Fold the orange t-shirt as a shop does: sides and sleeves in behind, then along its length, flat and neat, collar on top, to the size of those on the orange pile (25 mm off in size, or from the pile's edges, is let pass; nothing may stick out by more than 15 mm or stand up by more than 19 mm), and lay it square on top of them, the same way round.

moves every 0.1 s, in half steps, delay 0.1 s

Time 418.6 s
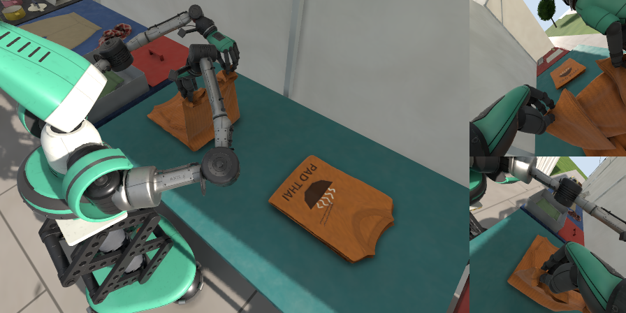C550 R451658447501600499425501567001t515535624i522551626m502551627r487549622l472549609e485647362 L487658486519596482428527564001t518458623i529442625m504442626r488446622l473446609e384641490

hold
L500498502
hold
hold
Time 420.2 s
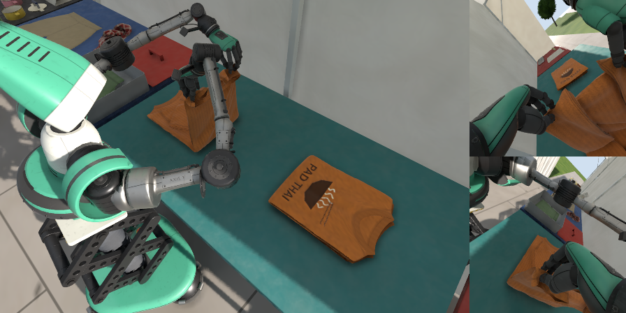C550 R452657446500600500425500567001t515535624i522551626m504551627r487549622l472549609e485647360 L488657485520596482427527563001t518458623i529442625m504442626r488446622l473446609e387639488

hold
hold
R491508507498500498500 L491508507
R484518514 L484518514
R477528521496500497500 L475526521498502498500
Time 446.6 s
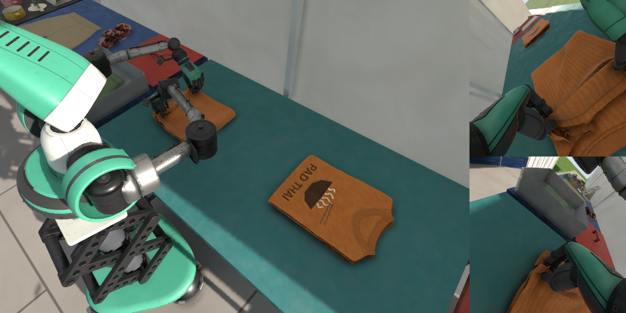C550 R407712486500600500425500566002t515540624i521559626m503556625r487550621l473552609e468660398 L442712525499600500425500566002t516470624i521453624m504452625r487453622l472451609e353660505

hold
hold
hold
hold
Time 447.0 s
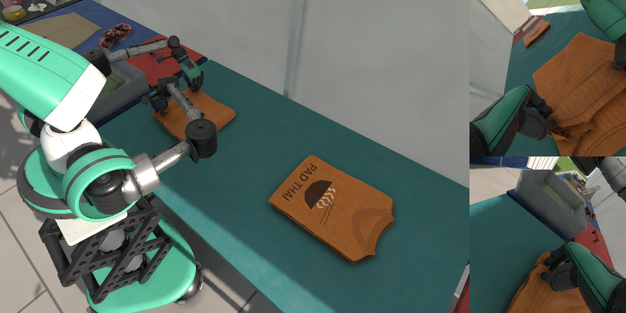C550 R407710486500600499425501566002t515540624i521558626m503556625r487550621l473552609e468659398 L442710525499600500425500566002t516470624i521453625m504452625r487453622l472451609e353659505

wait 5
R500508500 L500506498
R500516500 L500514498
R500520498 L502520498
R500520498502500498500 L502520498500502498500
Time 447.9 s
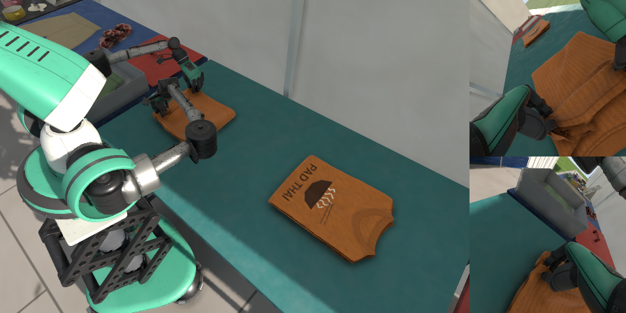C550 R407712486500600499425501566002t515540624i521559626m503556625r487550621l473552609e467660399 L442712525499600500425499566002t516470624i521453625m504452625r487453622l472451609e353660505

R500520498e502502498 L503520496
R500520500e500502500 L503520496
R500520500 L503518496
R500518500 L502518498
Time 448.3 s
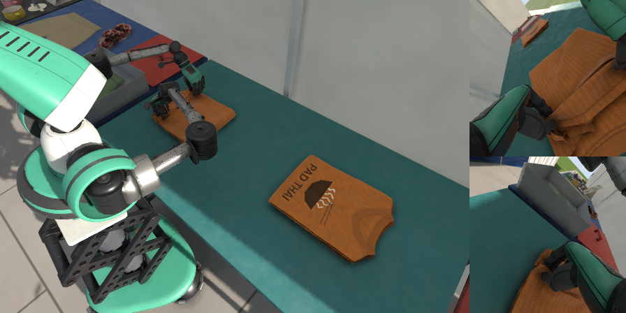C550 R407716486501600500425501566002t515540624i521559626m503556625r487550621l473552609e468661398 L443716525500600500425500567002t516470624i521453625m504452625r487453622l472451609e353662505

R500512498 L500512498
hold
hold
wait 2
Rt506537479i498475489m501490495r501498499l499502501 Lt505458480i497520489m501511494r500498500l500498501
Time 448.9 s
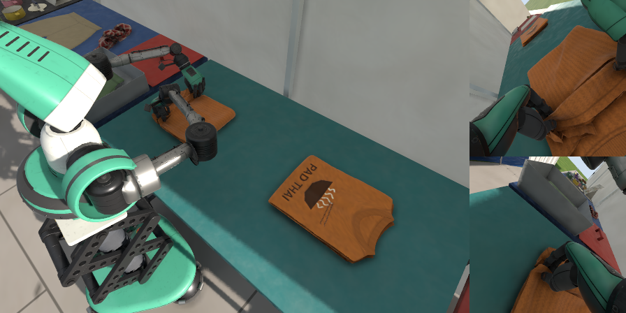C550 R407718485501600500425500566002t515540624i521559626m503556625r487550621l473552609e467662398 L443718524500600500425500567002t516470624i521453625m504452625r487453622l472451609e354663505

Rt503517492i499492496m501504499r500511502l496513503 Lt502477492i500501499m500494500r499491501l497488503
Rt500484501i500517500m501519501r499526502l498526502 Lt500508500i501473503m500474502r498466502l499473502
Rt500467501i499523500m501530500r499536500l501533499 Lt499525500i500464501m500464500r498466500l499467500
Rt500461501i500528499m500528500r501529499 Lt499532501i499467499m501469499r500475499l502473498
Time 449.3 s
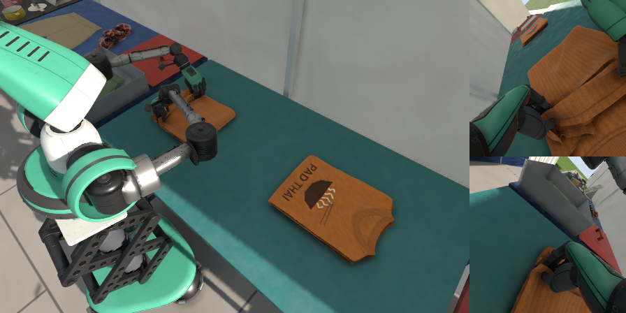C550 R407718485501600500425500566014t515537623i521565626m504567625r487566623l469570612e467662398 L443718524500600500425500567014t516468623i522440627m504437627r486433625l470433612e354663505

Rt500474500m500516500r501515499l502513497 Lt499524500i499479497m500483498r502490498l502485497
Ri500508499m500505500l501505498 Lt500508500i499491499m500492499r502493498l502492498
Rt500497499r500501500 Lt500499500i500497500m500497500r501495499
Lt500498500
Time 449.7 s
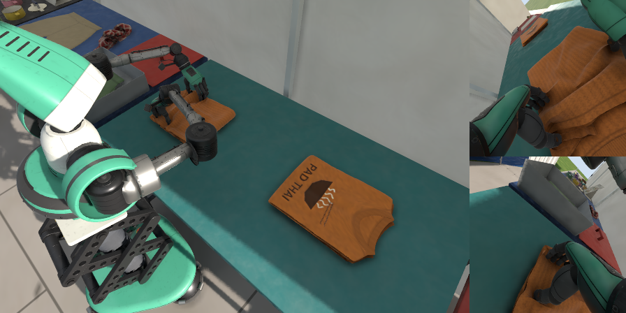C550 R407718485501600500425500566068t515504624i521588625m504588626r487588622l472589609e467662398 L443718524500600500425500567069t515496624i521412625m504413625r487414622l472413610e354663505

Rl501500500
Rt499500500
Rt500501501
R498496500t500502501 L500496500
R498490500 L500488500
R498482500t500501500 L498480500e498486502
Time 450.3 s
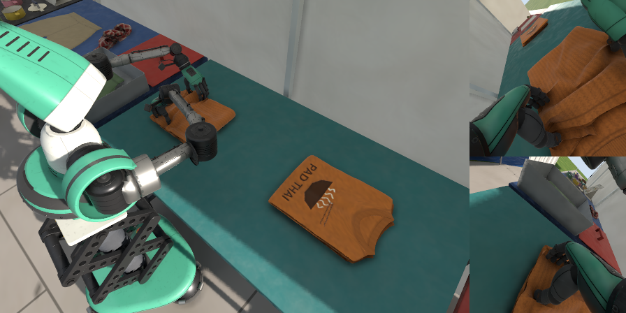C550 R407718485501600500425501566067t515505624i521588625m504588626r487588622l473590609e467662398 L443718524500600500425500567067t515494624i521412626m504412625r487412622l472410609e354663505

R498478502500500502500 L498478502
R496478501 L497480504
R495482503 L497484504
R495484503 L495484503
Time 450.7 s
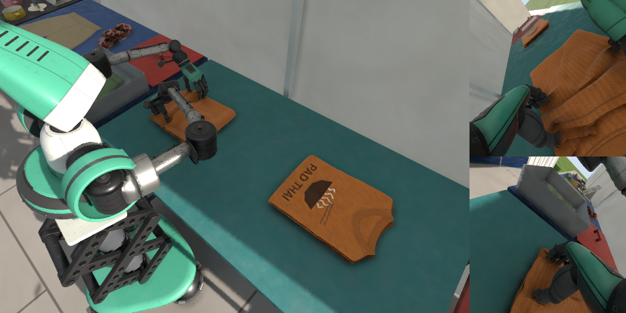C550 R406715486500600500425500566066t515506625i521588625m504588626r487588622l473590609e467661398 L443714525500600500425500567067t515494624i521412626m504412625r487412622l472410609e353660505

R495486503 L495486503
R494488503 L495488505
R493490505 L495490505
R493492505 L493492507
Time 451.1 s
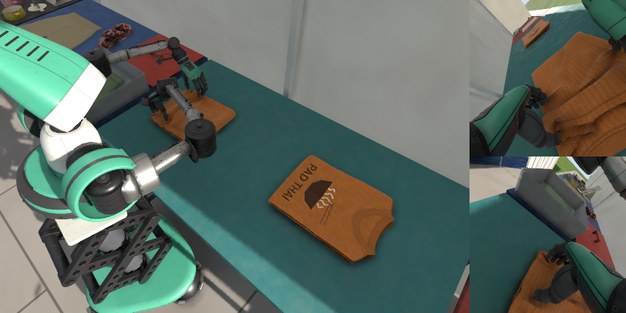C550 R405712486500600500425500566066t515506624i521588625m504588626r487588622l473590609e467659399 L442712526500600500425500567067t515494624i521412626m504412625r487412622l472410609e353660505

R493494505 L493494509
R491496507 L490496511
R487496508 L490496511
R485496508 L488496512
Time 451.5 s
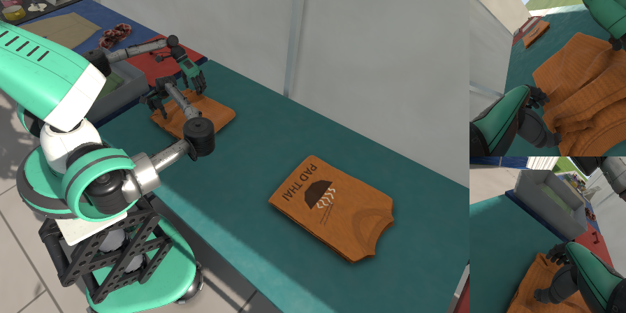C550 R404711488500600500425500566066t515506624i521588625m504588626r487588622l473590609e465659401 L440711528500600500425500567067t515494624i521412626m504412625r487412622l472410609e352659505

R485496508 L486496514
R484496510 L486496514
R482498512 L486498514
R484498510 L488498512
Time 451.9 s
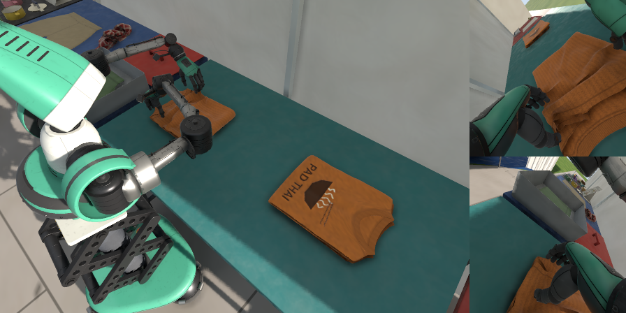C550 R401710489500600500425500566066t515506624i521588625m504588626r487588622l473590609e463659403 L438710530500600500425500567067t515494624i521412626m504412625r487412622l472410609e351659505

hold
hold
hold
hold
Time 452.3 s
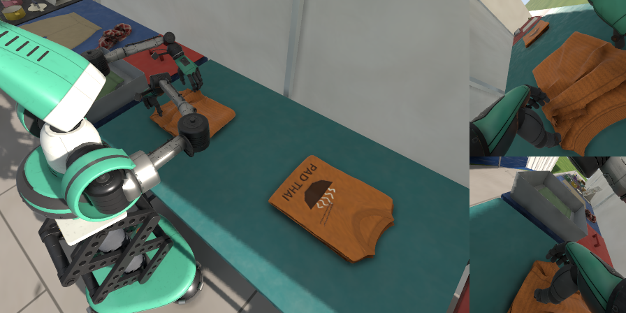C550 R399710491500600500425500566066t515506624i521588625m504588626r487588622l473590609e462659404 L436710532500600500425500567067t515494624i521412626m504412625r487412622l472410609e351659505

R503502505t500498500i500502500m500501500r500502500l499502500 L496502499498498498500t500501500i500499500m500498500r500498500l500498499
R507506511498500498500t500493500i500507500m500506500r500507500l499506498 L494506501496498497500t500506500i500494500m500493500r500493500l500494498
R512510518497500495500 L490510501497500495500
R513512520495502493500 L490512501495500495500i500495500
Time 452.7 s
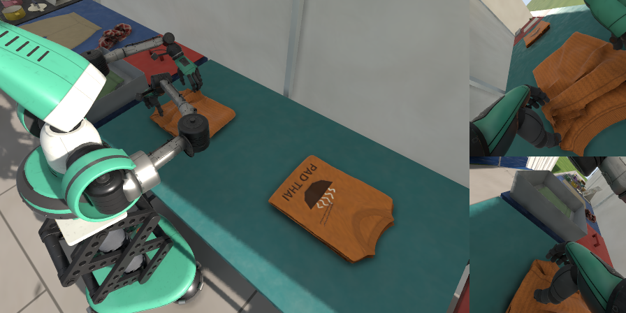C550 R400710492500600499425501566070t515504625i521590625m504589626r487590622l472592608e461659405 L436710532501600499425502566071t515496624i521411626m504410625r487410622l473410609e350660505

R515512522495500493500 L490512501495500493500m500499500
R513510520495500493500m500501500e479492517 L492510501495500493500
R512508518497500495500 L492510501495500495500
R510506514497500495500 L492508501496500497500
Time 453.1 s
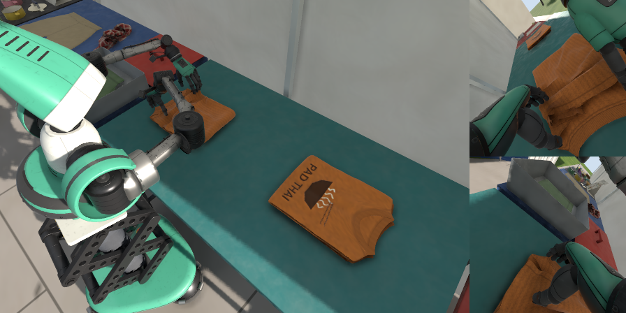C550 R403713496505600496425506566080t515499624i521594625m504594626r487595622l472596607e457659408 L434713532505600496425507566080t515500624i521406626m504406625r487405622l472405607e348662506

R507504507 L496504499498500498500
L498500498
hold
R500498500
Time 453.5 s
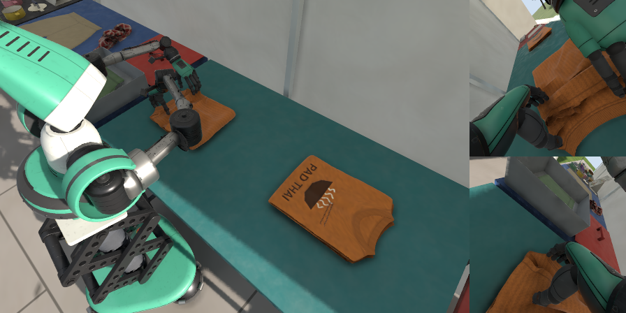C550 R404714498507600494426509566080t515499624i521594625m504594626r487595622l472596607e455659410 L433714532507600494425509566080t515500624i521406626m504406625r487405622l472405607e347663506

hold
R500502500 L500502500
R500506500 L500506500
R500510500 L500510500e502496500
R500510500 L500510500
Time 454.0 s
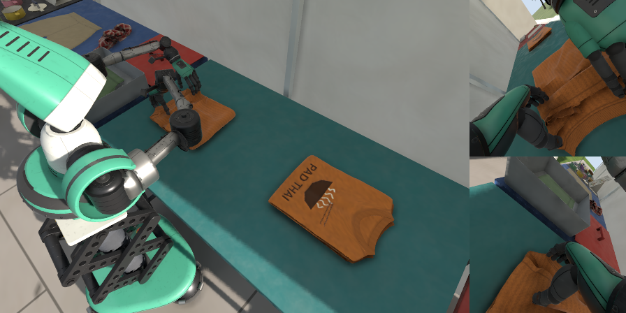C550 R404715498507600494426509566080t515499624i521594625m504594626r487595622l472596607e455659410 L433714532507600494425509566080t515500624i521406626m504406625r487405622l472405607e347663506

R500510500 L500510500
R500510500 L500510500
R500510500 L500510500
R500510498 L498510500
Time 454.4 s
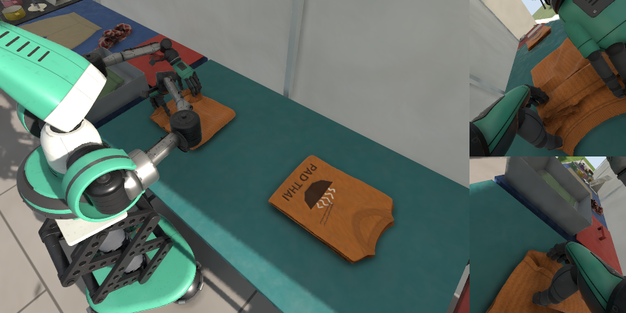C550 R404717498507600494426509566080t515499624i521594625m504594626r487595622l472596607e454660410 L433717532507600494425509566080t515500624i521406626m504406625r487405622l472405607e347663506

R500510498 L498510498
R500510500 L500510500
R500508500 L500510500
R500510500 L500512500
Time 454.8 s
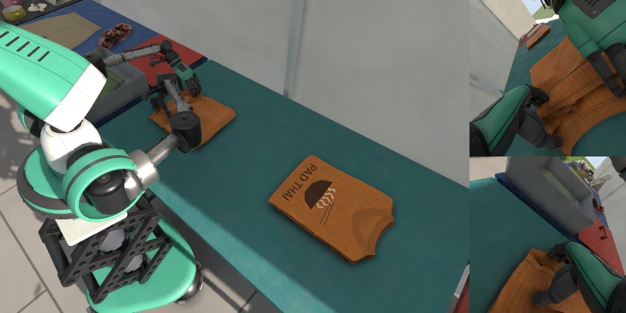C550 R404719498507600494426509566080t515499624i521594625m504594626r487595622l472596607e454661410 L433719532507600494425510566080t515500624i521406626m504406625r487405622l472405607e347664505

R500510500 L500512498
R500496500 L500496500
Li500501500
hold
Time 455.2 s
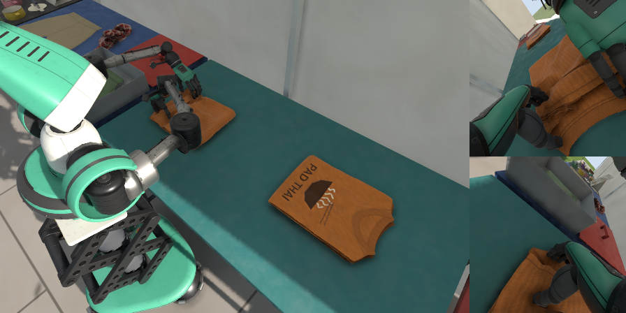C550 R404720498507600494426509566080t515499624i521594625m504594626r487595622l472596607e454662410 L433720532507600493425510566080t515500624i521405625m504406625r487405622l472405607e348664505

Li500501500
hold
Li501501500
hold
L500500498i501501500
R500502500 L500502498
R500506500 L500506498i500501500
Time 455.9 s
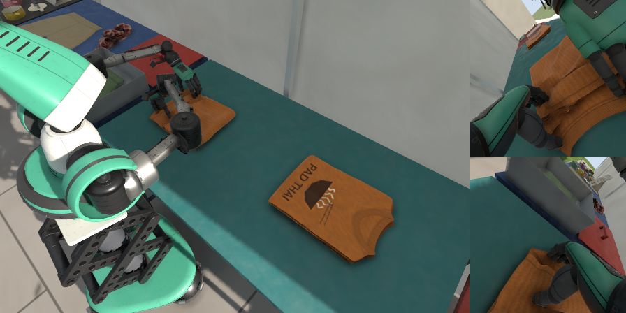C550 R404719498507600494426509566080t515499624i521594625m504594626r487595622l472596607e454662410 L433719532507600494425510566080t515500624i521406625m504406625r487405622l472405607e348664505

R500508500 L500506500
R500508500 L500506500
R500506498
R500506498
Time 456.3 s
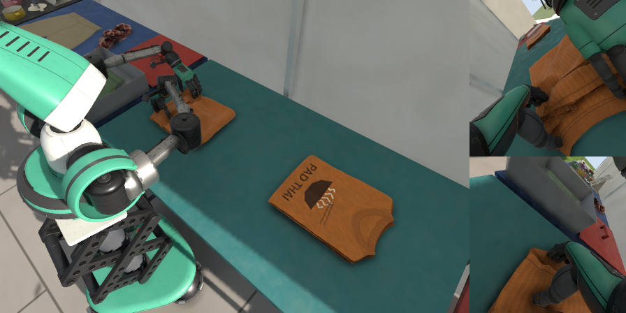C550 R404721498506600494426509566080t515499624i521594625m504594625r487595622l472596607e454662410 L433720532507600493425510566080t515500624i521406625m504406625r487405622l472405607e348664505

hold
hold
R500506500498500498500
hold
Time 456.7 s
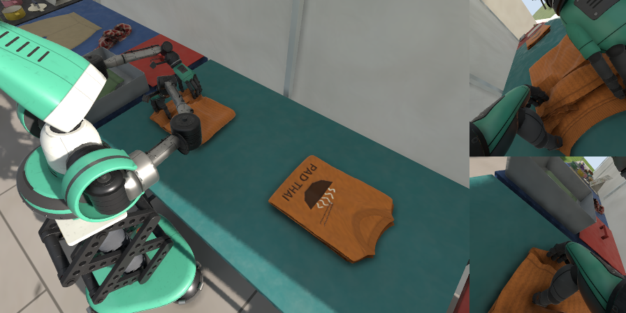C550 R404721498506600495426508566080t515499624i521594625m504594625r487595622l472596607e454663410 L433720532507600493425510566080t515500624i521406625m504406625r487405622l472405607e348665505

hold
R502504498
Rm500501500
Rt500501500
Lm500499500
Rm500501501
Li500502501
Ri500499500
hold
hold
hold
Li500501500
Lm500500501
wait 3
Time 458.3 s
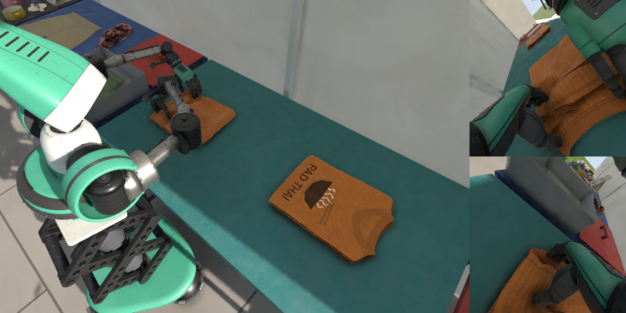C550 R404721498507600495426509566080t515499624i521594625m504594625r487595622l472596607e454662410 L433720532507600493425510566080t515500624i521406626m504405626r487405622l472405607e348665505

hold
R500506500t500504500i500495500m500496500r500497500 L498504500t500495500i500503500m500503499r500503500l500504502
R498506502t500505500i500494500m500495500r500491500l501495502 L496504501500500500500t500490500i500509500m500508499r500509500l500509502
R495506503t500505500m500495500r500495500l501492502 L495504503498500498500t500487500i500511500m500511499r500512500l500511502
R495504503496500497500t500505500i500494500m500495500r500495500 L493506507t500488500i500511500m500512500r500512500l500511500
R495504503t500505500m500495500r500497500l500496501 L493504507498500498500t500489500i501511500m500512500r500511500l500504500
R495506503496500497500t500505500m500495501 L493504505498500498500t500498500i500501500m500501500r500503500
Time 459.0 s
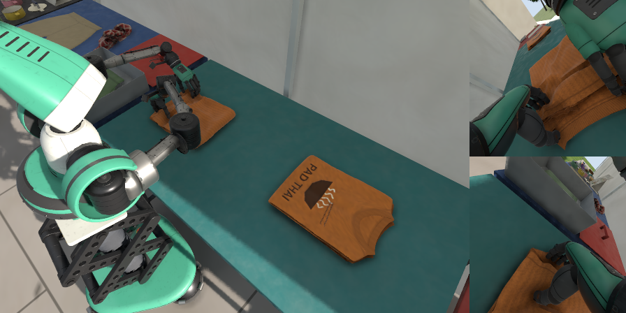C550 R404721499507600494426509566071t515503624i521588625m504591625r487589622l473588609e453663411 L433720532509599493425511566059t515489624i521415626m504415625r487417622l472417609e347665505

R495506503496500497500t500503500m500499500r500496500l500498500 L493506505t502480497i500510499m500505499r500503500l500501500
R497506504t501520499i500490500m500495500r500495500l500495500 L493506507498500500500t503464490i499519497m500510498r500503500l500504500
R498506502t502534495i500482499m500491500r500495500 L493506507496500497500t505457484i500525495m500514497
R498506502498500498500i500483498m500491500r500495500l500496500 L495506507t503470488i500522495m500514498r500507500l500507500
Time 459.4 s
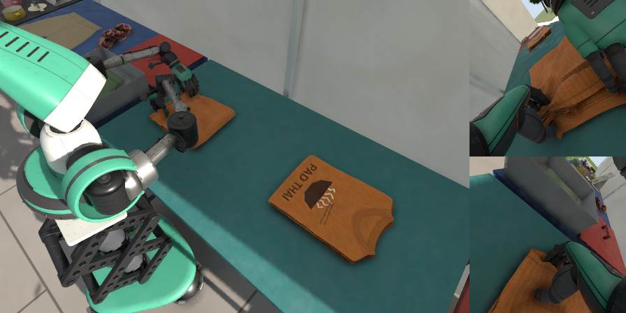C550 R403721499508599493426511566061t515509624i521583625m504587624r487584622l473585609e451662412 L432721533510599491426513566032t516470622i521424625m504422624r487422622l472420609e347666505

R500506500t501517496i500487498m500490499r500492500l500492500 L493506507498500498500t501490497i500515497m500510499r500509500l500509500
Rt500504499i500493499m500491500r500488500l500488500 L493508507t499501502i500511498m500507500r500509500l500509500
Rt500497501i500497500r500489500 L491508509498500500500t499506503i500507499m500505500r500507500l500507500
Rt500495502i500499501l500493500 L493508507498500500500t498507503i500505499m500504500r500506500l500505500
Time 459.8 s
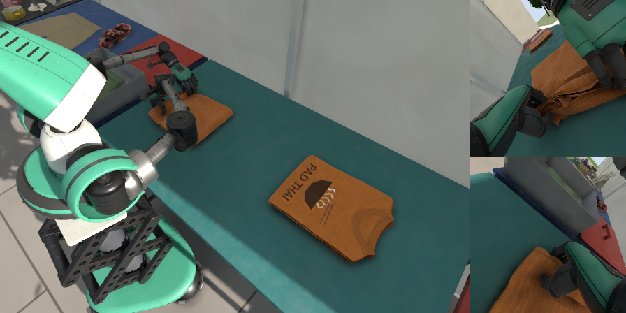C550 R403721500509599493426511566022t516534621i521567624m504575624r487575622l473576609e451662412 L431721534513599489426517566008t517455618i521432625m504431624r487431622l472430609e347666505

R500506500t500494503r500495500l500496500 L493510505t498508503i500503500m500503500
Rt500495502i500500501l500497500 Lt499507502i500502500m500502500
Rt500495501r500497500l500497500 L497508504t499505502i500501500
Rt500496501m500498501r500498500l500497500 Lt499504501i500501500m500501500
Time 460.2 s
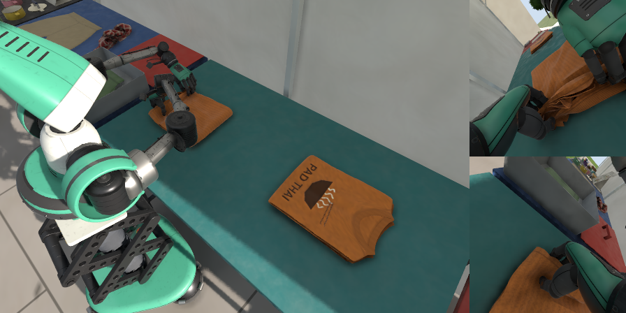C550 R402721500509599493426511566024t515530623i521566625m504572624r487566622l473568609e450662412 L430721535514598488427518565019t516466622i521433625m504432625r487436622l472435609e347667505

Rr500498500
Rt500497501 Lt499502500
Li500501500
Rr500499500l500499500 Lt500502500i500500501
Lt500502501
hold
Rm500499500
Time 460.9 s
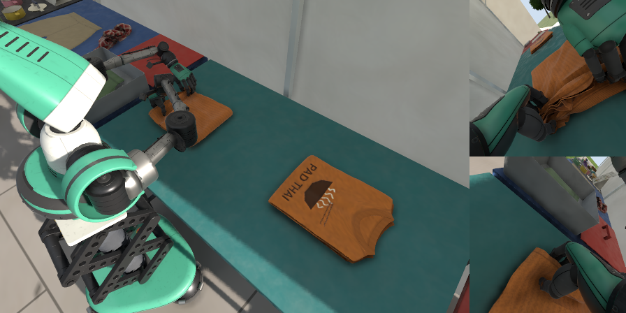C550 R402721500509599493426511566025t515528623i521566625m504571625r487563622l472565609e450662413 L430721535514598488427518565025t515471624i521432626m504431625r487436622l472435609e347667505

Li500500499l500501500
Lr500501499
Li500501500
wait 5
R504506499t500503500i500497500m500497500 Lt500494499i500503499m500503500
R506506497t502517495i500490497m500493498 L500506500t501480494i500511497m500507499
R509506495t504531488i499482494m500489497r500499500 L502506498t503467486i499519494m501511497
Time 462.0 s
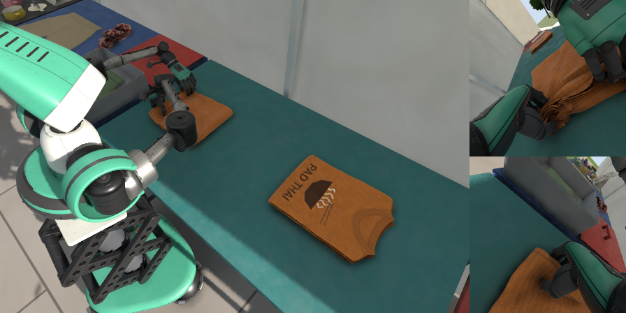C550 R402721500509599493426511566025t515528623i521566625m504570625r487563622l472565609e450662412 L430721535514598488427518565024t516471624i521432626m504431625r487437621l472436609e347667505

R507506495t505538481i499478491m501487495r500498500l500498500 L504508499t505463480i499523491m501513495r500501500l500501500
R505506497t504531484m501490497r500497500 L504508501t504470483i499521492m501513496r500503500l500502500
R502506498t504529484i500481492m501492497r500497500l500497500 Li499522492
R502506498i500480492m500492497r500497500l500497500 L500506502l500502500
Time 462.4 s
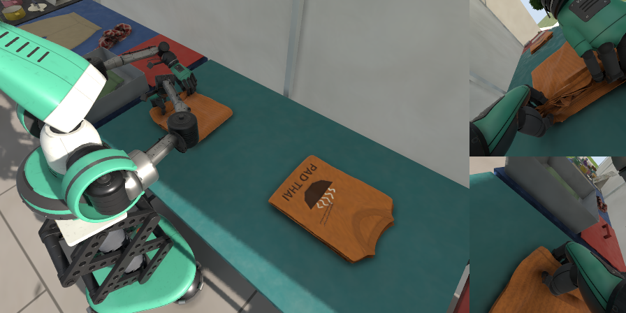C550 R404721499509599493426512566005t516541620i520560623m504562623r487561622l472563609e452662412 L431720534513598488427518565006t516457620i521436625m504436624r487438621l472436609e347667505

Rt504529484i500479492m500491497r500497500l500497500 Lt504471483i499523491m500513495r500503500l501502500
R502506498t504530483i499478491m500490497r500497500l500497500 L500508502l501502500
Lt504470482i499524491r500503500l500502500
Rt503531482i493479491m500489496r500497499l500497500
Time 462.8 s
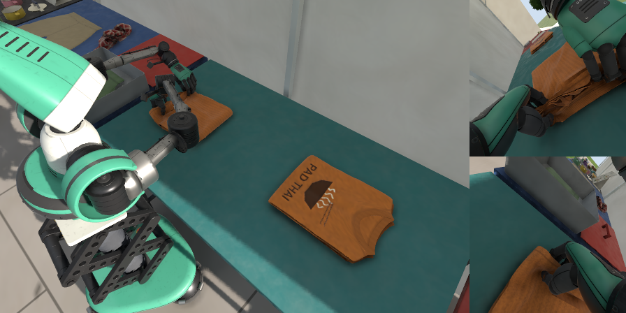C550 R404721499509599493426511566004t517541621i527559624m504562624r487559622l472560609e452662411 L431720534513598488427518565005t516457621i521436625m504437625r487440622l473439609e347667505

Ri490481492r500496499 L500506502m501513495l500501500
Rm500488495 Lr501503500l500501500
R502506498t504532482i491479492 Lt505469482i500525490m501513495
Ri495477490m501488496l500499500 Ll500501500
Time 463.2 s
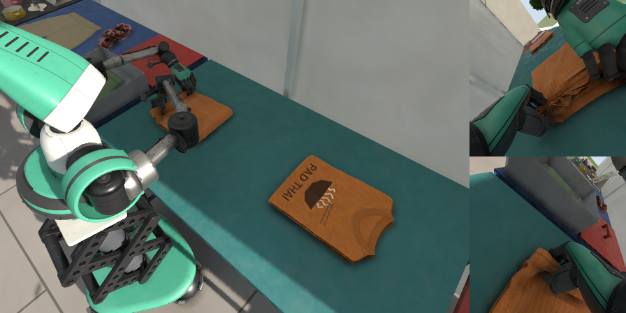C550 R403721498509599493426511566003t515542621i525559625m504561624r487557622l472557609e452662411 L431720534513598488427518566005t516457621i520436625m504437625r487441622l472440609e347667505

Rt506532482i496476490r501497500
Rt506533481i497475488m501487495r501496500l501498500 Lr500502499
hold
Rt507534480i498474488l500498500
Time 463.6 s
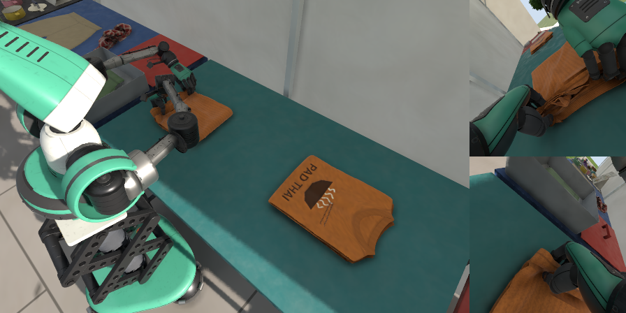C550 R403721498509599493426511566003t514542621i522559626m503560625r487555623l473556609e452662411 L431720534513598488427518566005t515457621i516437625m504438625r487442622l472441609e347666505

Rm501487495r500497499
Rl500499500
Lm501513495
R504500501t507535480m502486494r500497499l500499500 L500502502
R504490501i498473488 L502494502
R502482500 L502486502502498502500t506468481l500501500
R500478500502500502500t507535479r501497499 L502480500
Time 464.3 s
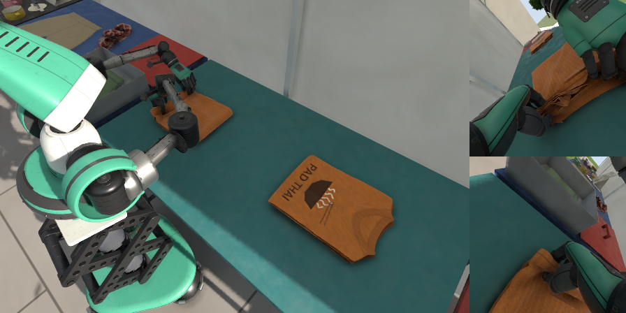C550 R404720498509599493426512566002t514542622i521559626m504560625r487554623l472554609e452662411 L431719534513598488427518566005t515457621i516437625m504438625r487442622l472441609e347666505

R500476500t507536479i497473487m500486494r501496499l500499500 L502476498502500502500r500502500
R500476500502500502500 L502476498502500502500i504525490
R498474500 L504476499
R498474500500500502500t507537478i497472487m500486494 L502478498502500502500i501526490m500513495
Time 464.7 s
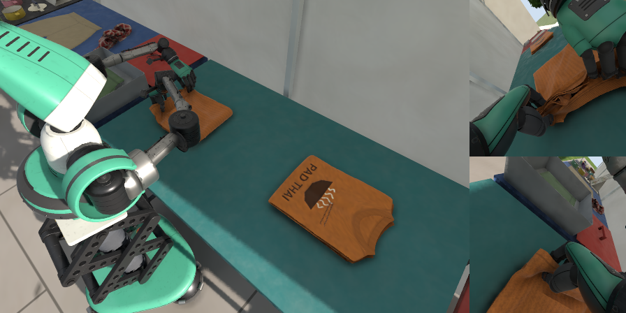C550 R404716499508599494426510566002t514541622i522558626m504559626r487553623l472553609e453660411 L431715534512599489426516566004t516457621i518436625m505439625r487443622l472442609e346664505

R498474500500500502500l501499500 L502476498t502467480r500502499l500501500
R500476500502500502500 L502476498502500502500i491524490
R500476500502500502500m501486493r500496499 L502476498t500464479m500514494r500503499l500502500
R500476500t507538477i497472486l500499500 L503478496
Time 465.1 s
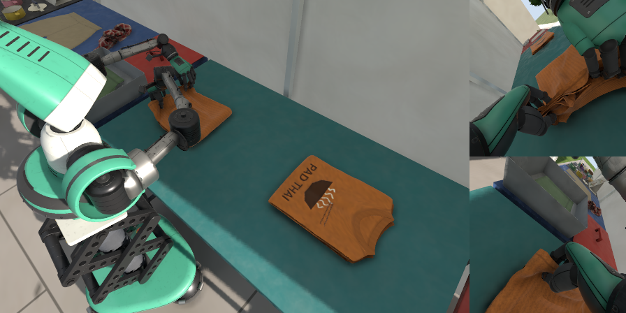C550 R404711499507600494426509566002t514541623i522558627m503559626r487553623l473552609e454659411 L432711534510599491426514566004t522459622i531439626m504440625r487444622l472443609e346663506

R500482500 L500484498
L500492500i491525489
hold
hold
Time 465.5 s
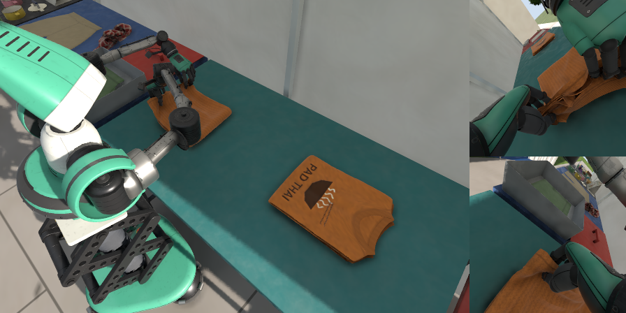C550 R404707499506600494426508566002t514541623i522558627m503559626r487552623l472551609e454657411 L432708533510599491426514566004t520458622i526437626m503441625r487446621l472444609e346661506

Lt503466479i502528489
hold
Ri497471486
Rm502485493 Lt500465479i498528488m502513495r500501500l500501500
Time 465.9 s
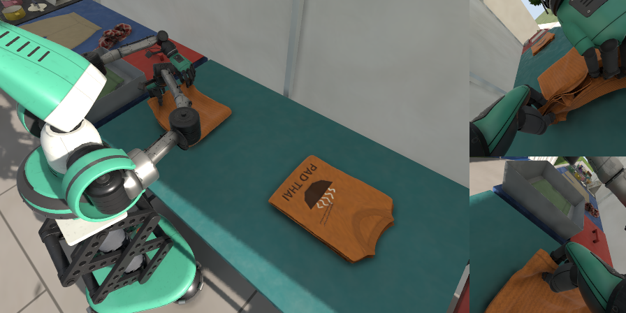C550 R404707499506600494426508566002t514541623i522558627m503559626r487552623l472551609e454657411 L432708534510599491426514566002t521457622i522437626m503441625r487446621l472444609e346661506

Lm502513494
hold
Lt500464478i498529488m500513494r500501500l500501500
hold
